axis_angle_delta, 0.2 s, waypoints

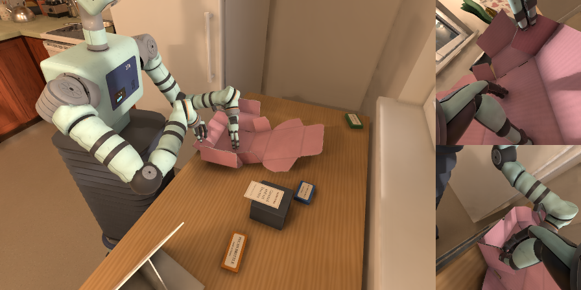R 348 59 862, 18 -11 -98, 13 99 -9, 0, tips 14 36 103, 19 46 104, 3 47 104. L 459 169 792, 2 -2 -100, -41 91 -3, 81, tips 13 11 103, 18 -89 104, 2 -91 105. Base. Camera 621 -710 1497, -20 75 -63, 97 24 -2

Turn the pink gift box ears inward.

right position: 2.4 -0.3 0.4; rotation: 0.13 0.99 0.00 7.4; thumb: 0.1 1.5 -0.7; index: -0.2 -1.0 -0.5; middle: 0.0 -0.4 -0.2
left position: -0.2 0.0 -1.3; rotation: 0.63 0.65 -0.44 2.3; gripper: 7.4; thumb: -0.1 -0.4 0.1; index: 0.0 0.0 0.1; middle: 0.7 0.4 0.3
base: 0.0 0.0 0.0
